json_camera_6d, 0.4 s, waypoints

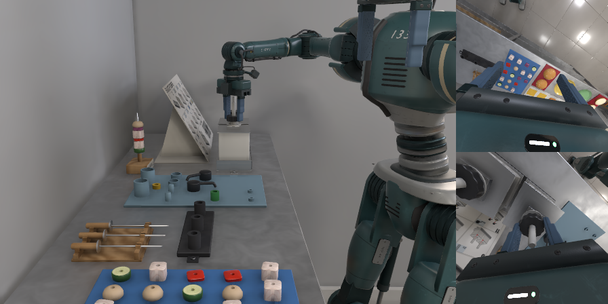R 19 -117 1502, 0 96 28, 73 19 -66, 45. L 234 -142 671, 0 96 27, 28 26 -92, 110. Base. Camera 1341, 0 -96 -27
{"right": {"position": [0.019, -0.117, 1.502], "rotation": [0.682, -0.205, 0.702, 0.731, 0.185, -0.656], "gripper": 0.045}, "left": {"position": [0.234, -0.142, 0.671], "rotation": [0.961, -0.078, 0.265, 0.276, 0.262, -0.925], "gripper": 0.110}, "base": [0.000, 0.000, 0.000]}

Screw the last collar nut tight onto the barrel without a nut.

{"right": {"position": [0.019, -0.117, 1.502], "rotation": [0.687, -0.203, 0.697, 0.726, 0.186, -0.662], "gripper": 0.056}, "left": {"position": [0.234, -0.142, 0.671], "rotation": [0.961, -0.078, 0.265, 0.276, 0.262, -0.925], "gripper": 0.110}, "base": [0.000, 0.000, 0.000]}
